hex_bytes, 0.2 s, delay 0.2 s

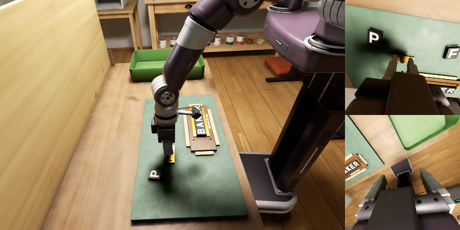R 172 330 918, -1 100 1, 28 0 96, 94. L -33 517 432, -1 100 0, 2 0 100, 30. Base. Camera 1431, -2 66 75, 100 4 0

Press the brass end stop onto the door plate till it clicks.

8008008008008008000007E1812888800800800AE8800800800
